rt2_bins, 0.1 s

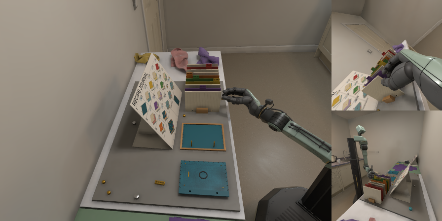R 209 -572 124, 67 -74 0, -74 -67 0, 11, tips 19 41 149, 31 71 150, 8 71 150, -13 49 80. Base. Camera 875 8 817, -36 -65 -67, -83 55 -8

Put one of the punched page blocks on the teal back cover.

0 132 125 128 128 128 128 231 128 128 128 128 128 128 128 128 128 128 128 128 128 128 128
